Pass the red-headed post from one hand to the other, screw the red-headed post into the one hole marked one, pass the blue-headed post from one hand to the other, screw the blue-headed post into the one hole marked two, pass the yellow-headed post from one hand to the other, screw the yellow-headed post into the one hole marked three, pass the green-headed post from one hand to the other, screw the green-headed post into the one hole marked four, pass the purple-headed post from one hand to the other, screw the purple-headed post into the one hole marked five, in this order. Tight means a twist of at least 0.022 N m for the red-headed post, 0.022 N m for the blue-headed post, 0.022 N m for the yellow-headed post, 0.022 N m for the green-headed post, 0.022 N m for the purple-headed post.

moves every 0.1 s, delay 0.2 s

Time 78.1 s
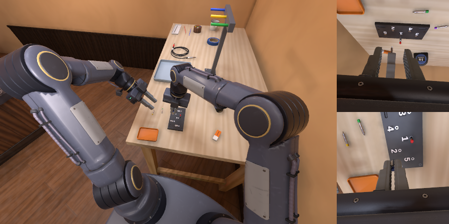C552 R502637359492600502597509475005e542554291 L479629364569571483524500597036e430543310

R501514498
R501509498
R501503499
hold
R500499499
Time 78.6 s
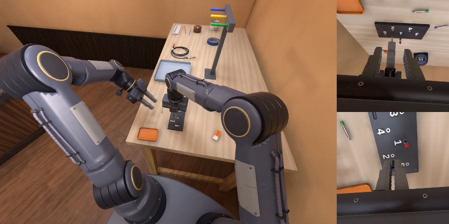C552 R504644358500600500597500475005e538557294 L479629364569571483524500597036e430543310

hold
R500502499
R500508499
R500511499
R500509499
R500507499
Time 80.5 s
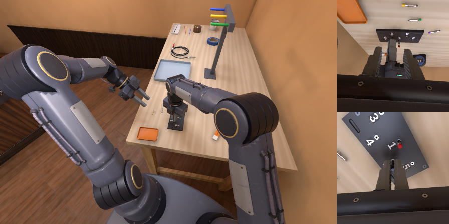C552 R504650358500600500573500432005e534558294 L468628368566573484527497596036e429544310

R500501499500551500500 L490500506514511507500
R500501499500550500500 L490500506514511508500
R500501499501551500500 L490499506514511508500
R500501499501551500500 L490499505513512508500
R500501499500551500500 L490499505512512508500
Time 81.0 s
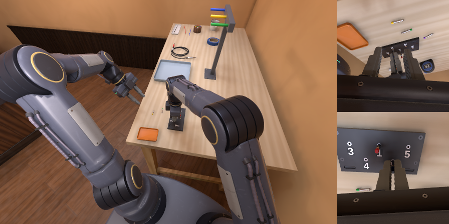C552 R504650358500600500488500401005e526558291 L461628371554584492547478586036e430542306

R500501499500549500500 L490499506512512509500
R500498499501529499500 L491499506511512509500
R500496499501511500500 L490499506511512509500
R500495500500502500500 L490499505511512510500
L489498505511513510500
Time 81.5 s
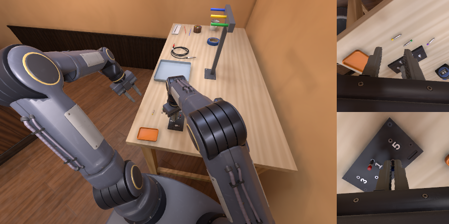C552 R504650358500600500419500441005e519559288 L456627375539592501569470566036e431540303

L490498505510513510500
L490498505509513510500
L494499503505508506500
hold
hold
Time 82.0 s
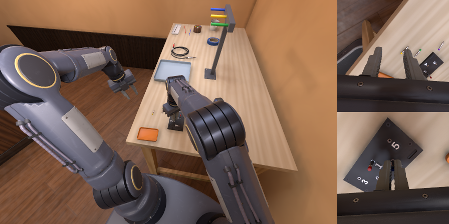C552 R504650358501600499418500443005e518559288 L450627379523597512587474542036e431539300

hold
R500499499500500500500
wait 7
R500499499500500500511 L500499499501501501500
L496498502504506505500
L492498505507511509500
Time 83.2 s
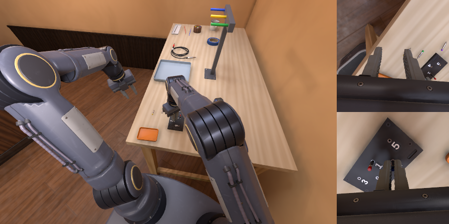C552 R504650358501600499418500443005e518560288 L449627379522597512588475540036e431539300

L490498506508513511500
R501500499501496501500 L490498505507513512500
R501500499501478501500 L490497505507513512500
R501499499500458500500 L491497505506513511500
R500499499500449500500 L492498504505510509500
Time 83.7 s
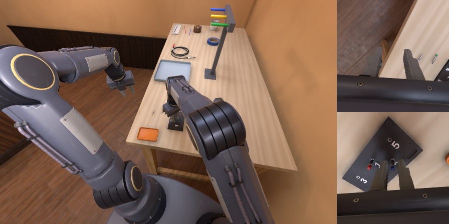C552 R504650358500600500422500437016e519559288 L445627382508598521598489518036e432538299

R500499499500447500500 L495498503503506507500
R501499499500446500500 L498498501501503504500
R501499499500446500500 L500499499501501501500
R500499499500447500500
R500499498500446501500
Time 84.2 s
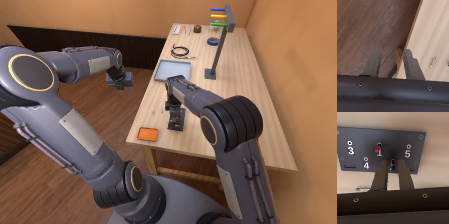C552 R504650358500600500507500400016e526558291 L441626384499597526600501504036e432538298

R501499499500447501500 L500499499
R501500499500447500500
R500499499500446500500
R500499498500446500500
R500499499500447500500
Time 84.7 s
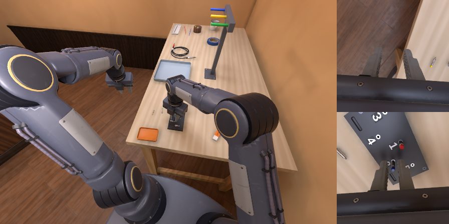C552 R503650358500600500589500454016e535558294 L441626384499596526600500504036e432538297

R501499499500447500500
R501499499500447500500
R500499498500445500500
R500500498500447500500
R501500499500447500500
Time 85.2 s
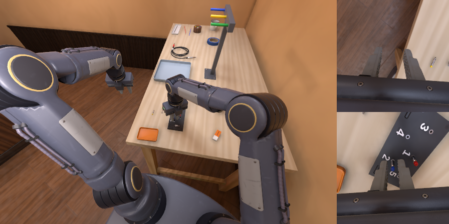C552 R504650358500600500586500551016e543560297 L441626384499596526600500504036e432538297

R501499499500447500500
R500499499500447500500
R500500499500446500500
R500500499500446500500
R501499499500446500500
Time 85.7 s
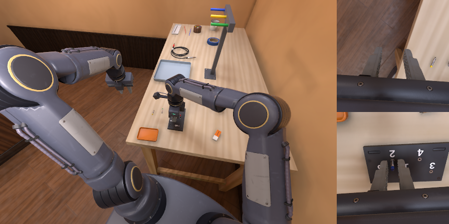C552 R503650358500600500504500600016e549564301 L441626384499596526600500504036e432538297

R501499499500446501500
R500499499500445501500
R500500499500445500500
R500499499501447500500
R501499499500446500500
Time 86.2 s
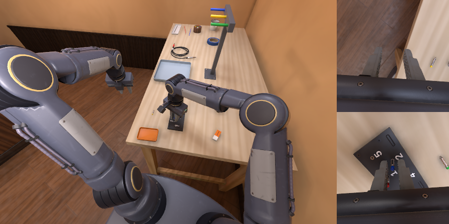C552 R503650358500600499417500556016e555568304 L441626384499596526600500504036e432538297

R501499498500446500500
R500500499500450500500
R500499499500470500500e506508504
R501499499500490500500
hold
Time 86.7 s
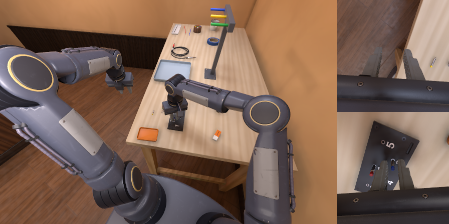C552 R503650358501600500406500465016e559573306 L441626384499596526600500504036e432538297

R500500498500500500484
hold
R500499499
hold
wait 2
R500499499501504500500
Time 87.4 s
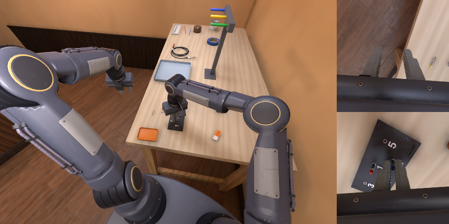C552 R503650358501600500408500461006e560574307 L441627384499596526600500504036e432538297

R500499499501522500500
R500499499500542500500
R500499499500552501500
R500499499501553500500
R500499499500554500500
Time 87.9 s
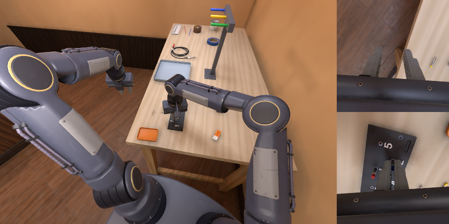C552 R503650358501600500400501493005e558572306 L441627384499596526600500504036e432538297

R500499499500554500500
R500499499501554500500
R500499499501553500500
R500499499500554500500
R500499499500553500500
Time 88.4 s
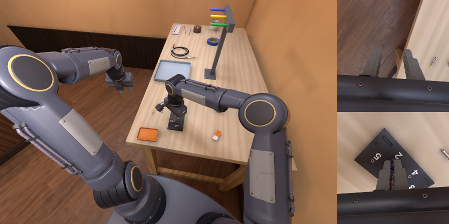C552 R504650358500600500441500581005e553567303 L441627384499596526600500504036e432538298

R500499499500554500500
R500499499500553500500
R500499499500553500500
R500499499500553500500
R500499499500553500500e490497496
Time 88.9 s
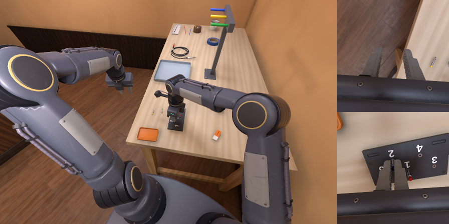C552 R504650358500600499538501592005e547563300 L441627384499596526600500504036e432538298

R500499500500553500500
R500499500500553500500
R500499500501553500500
R500499500501553500500
R500499500500554500500
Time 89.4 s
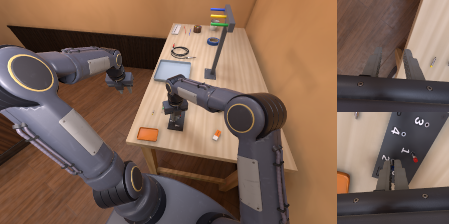C552 R504650358500600499599500517005e541560297 L441626384499596526600500504036e432538298

R500499500500554500500
R500499500501554500500
R501499500501554500500
R501499500501554500500
R501499499500555500500
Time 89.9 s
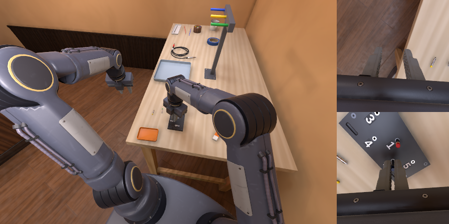C552 R503650358500600500567500426005e533558293 L441626384499596526600500504036e432538298

R501499499500554500500
R501499499500553500500
R501499499501554499500
R501499499500555499500
R501499499500550500511
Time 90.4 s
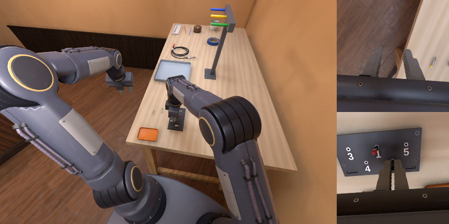C552 R504650358500600500473500404005e525558290 L441626384499596526600500504036e432538297

R501499499500532500500
R501499499501512499500
hold
R500500498500500500500
hold
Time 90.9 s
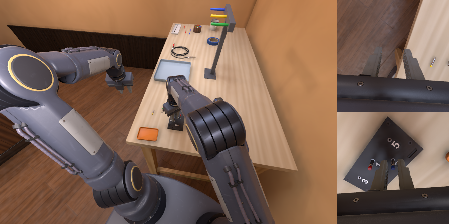C552 R504650358500600500417500444016e518559288 L441626384499596526600500504036e432538297

hold
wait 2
R500499499500477500500
R500499499500454500500
R501499500500445500500
R501499499500446500500
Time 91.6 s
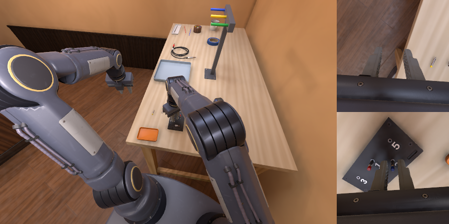C552 R503650358500600500425500434016e519559288 L441626384499596526600500504036e432538297

R501499499500446500500
R500499499500447501500
R500499499500447501500
R500499498500446500500
R501499498500447500500
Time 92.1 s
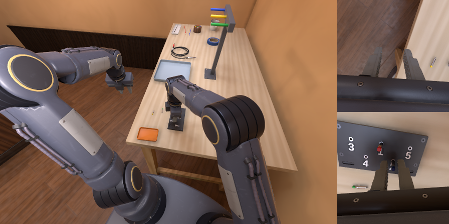C552 R504650358500600500517500401016e528558291 L441626384499596526600500504036e432538297

R501499499500447500500
R500500499500446500500
R500499499500446500500
R501499499500447500500
R501499499500446500500
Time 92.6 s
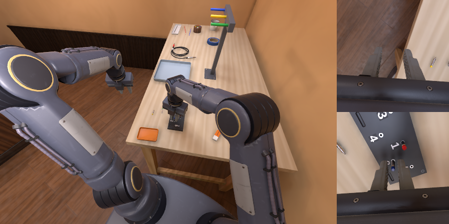C552 R503650358500600500593500463016e536559295 L441626384499596526600500504036e432538297

R500500499500446500500
R500499499500447500500
R501499499500447500500
R501499499500446500500
R500500498500446500500
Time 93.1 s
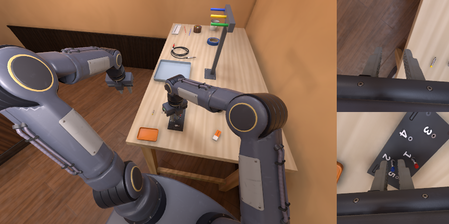C552 R503650358500600500581500558016e544561298 L441626384499596526600500504036e432538297

R500500498500447500500
R500500499500445500500
R500499499500445500500
R501499499500447500500
R501499499500446500500
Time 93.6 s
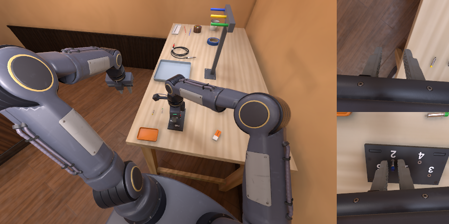C552 R503650358500600500493500600016e550565301 L441626384499596526600500504036e432538297

R500499499500446500500
R500499499500447500500
R500500499500446501500
R501500499500446500500e512512506
R501499499500446500500
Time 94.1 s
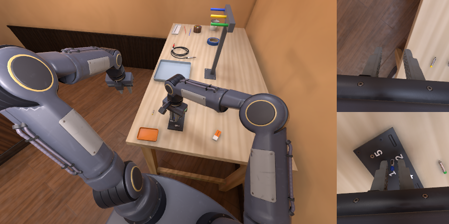C552 R503650358501600500412501547016e555569304 L441626384499596526600500504036e432538297

R501499499500450500500
R500499499500468500500
R500500498500489500500
hold
R501499499500500500484
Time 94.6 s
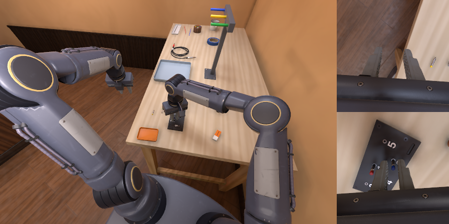C552 R504650358501600500407501462016e560574307 L441626384499596526600500504036e432538297

hold
hold
hold
hold
hold
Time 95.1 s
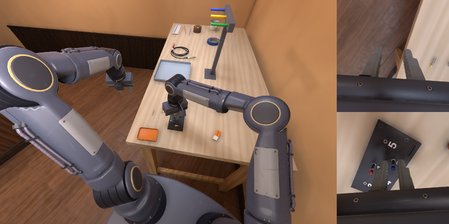C552 R504650358501600500408501461012e560574307 L441626384499596526600500504036e432538297

R500499499500504500500
R500499499501523500500
R500499499501542500500
R500499499500551500500
R500499499500554500500
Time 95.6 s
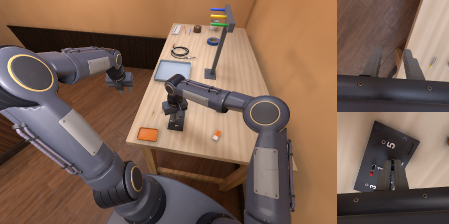C552 R503650358501600500403501475005e559573306 L441626384499596526600500504036e432538297

R500499499501554500500
R500499499501555500500
R500499499500553500500
R500499499500554500500
R500499499501553500500
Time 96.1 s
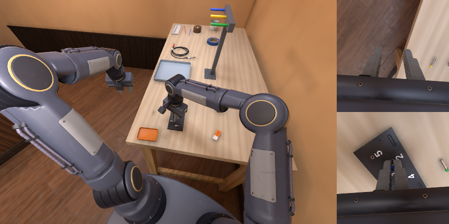C552 R504650358500600500426500567005e554568304 L441626384499596526600500504036e432538297

R500499499501554500500e492494496
R500499499500553500500
R500499499500553500500
R500499499500554500500
R500499499500553500500
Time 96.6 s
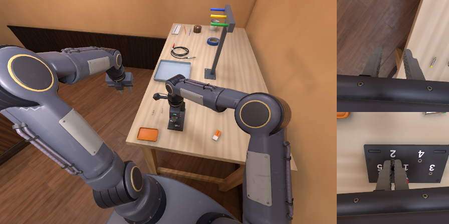C552 R504650358500600500518500598005e550564301 L441626384499596526600500504036e432538298

R500499499500554500500
R500499499500553500500
R500499500500554500500
R500499500500553500500
R500499500501553500500
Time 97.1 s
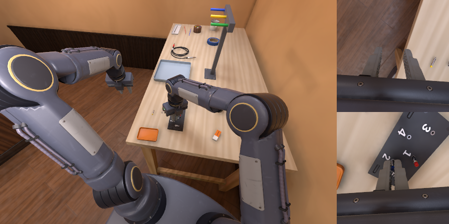C552 R504650358500600500593500536005e543560297 L441626384499596526600500504036e432538298

R500499500501554500500
R500499500500554500500
R500499500500553500500
R500499500501554500500
R501499499501553500500
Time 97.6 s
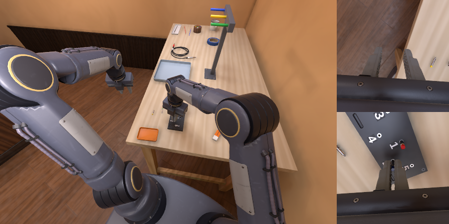C552 R503650358500600500580500441005e534559294 L441626384499596526600500504036e432538298

R501499499501554500500
R501499499500554500500
R501499499500553500500
R501499499500554500500
R501499499500553499500
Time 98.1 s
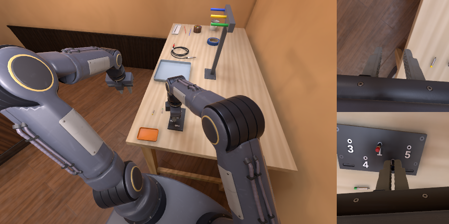C552 R504651358500600500492500400005e526558291 L441626384499596526600500504036e432538298

R501499499500549499511
R501499499501532500500
R501499499501511500500
hold
R500500499
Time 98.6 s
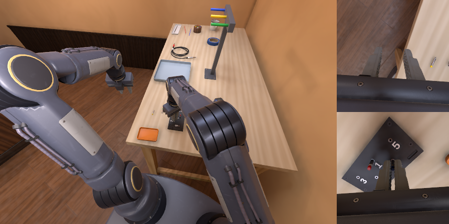C552 R504650358500600500418500442012e519559288 L441626384499596526600500504036e432538297

R500500499500500500500
hold
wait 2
R500499498500477500500
R500499498500454500500
R501499499500447500500
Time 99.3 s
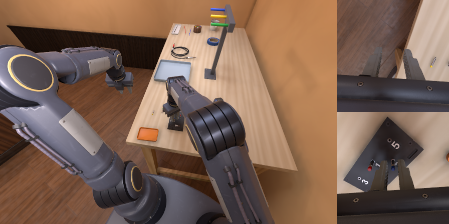C552 R504651358500600500420500440016e518559288 L441626384499596526600500504036e432538297

R501499499500447500500
R500499499500447500500
R500499499500447500500
R501499499500447500500
R500499499500446500500
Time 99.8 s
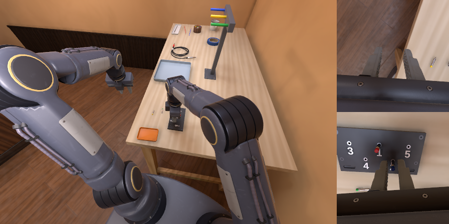C552 R504651358500600500507500400016e526558291 L441626384499596526600500504036e432538297

R500499499500447500500
R501499499500446500500
R501499499500447500500
R500499498500447500500
R500499498500447500500
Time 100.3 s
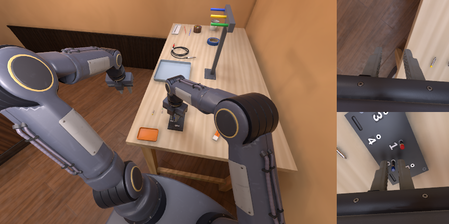C552 R504651358500600500589500454016e535558294 L441626384499596526600500504036e432538297

R501500499499446500500
R501500499499447500500
R500499499500446500500
R500499499500447500500
R500499499500446500500
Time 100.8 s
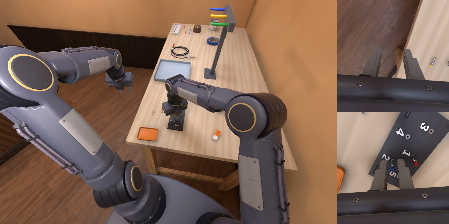C552 R504651358500600500586500550016e543561298 L441626384499596526600500504036e432538297

R500499499500447501500
R501500498500447501500
R501500498500447500500
R500499499500447500500
R500499499500446500500
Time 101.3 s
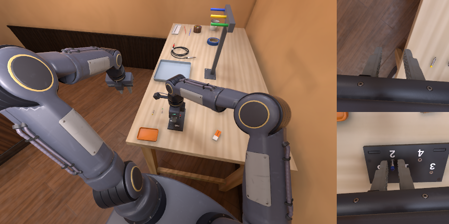C552 R504651358500600499503501600016e550564301 L441626384499596526600500504036e432538297

R501500499501447500500
R500500499501447500500
R501499499500446500500e511512507
R500499499500446500500
R501499499500447500500
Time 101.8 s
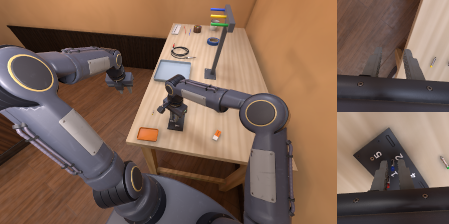C552 R503651358500600500417500555016e555568304 L441626384499596526600500504036e432538297

R500499499500446500500
R500499499500449500500
R501500499500469500500
R501500498
hold
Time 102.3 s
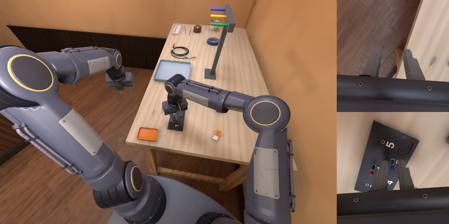C552 R503650358501600500406501465016e559573306 L441626384499596526600500504036e432538297

R500499499500500501484
hold
hold
hold
hold
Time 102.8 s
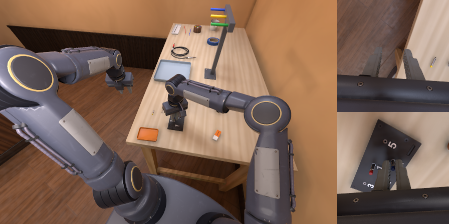C552 R503651358500600500408500461006e560574307 L441626384499596526600500504036e432538297

hold
R500499499500504500500
R500499499500523500500
R500499499500543500500
R500499499500552500500
R500499499500553500500
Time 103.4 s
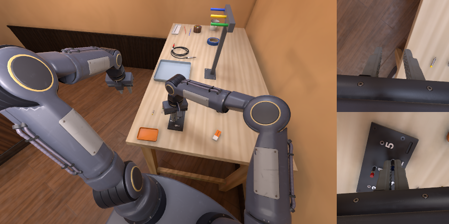C552 R503651358500600500401500484005e559573306 L441626384499596526600500504036e432538297

R500499499500553499500e492493496
R500499499500554499500
R500499499501554500500
R500499499501554500500
R500499499500554500500
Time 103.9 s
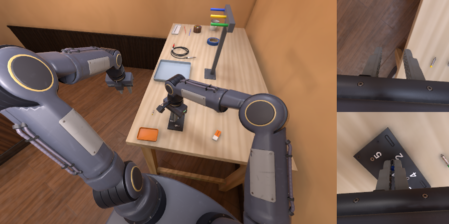C552 R504651358500600499433501575005e555569304 L441626384499596526600500504036e432538297

R500499499500555500500
R500499499500553500500
R500499499500554500500
R500499499500553500500
R500499499501554500500
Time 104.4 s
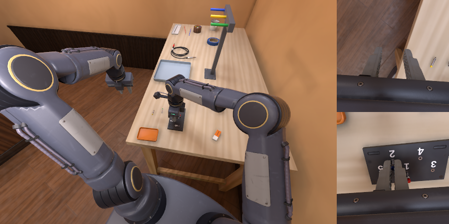C552 R504651358500600499527501596005e549564301 L441627384499596526600500504036e432538298

R500499499501554500500
R500499500500554500500
R500499500500554500500
R500499500501555500500
R500499500501554500500
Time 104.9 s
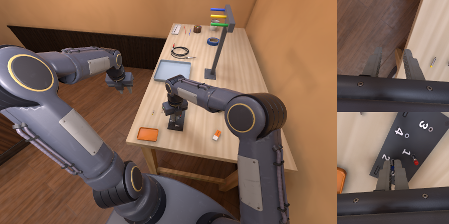C552 R504651358500600499596500528005e542560298 L441626384499596526600500504036e432538298

R500499500501553500500e489498496
R500499500501553500500
R500499500501554500500
R501499500501554500500
R501499500501553500500
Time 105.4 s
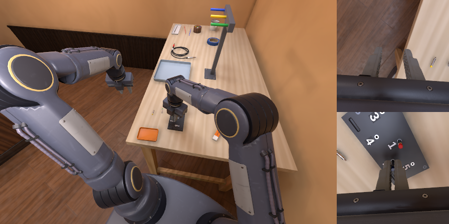C552 R503651358500600500574500433005e535559294 L441626384499596526600500504036e432538298

R501499500500553500500
R501499499500554500500
R501499499501554500500
R501499499501554499500
R501499499500554499500
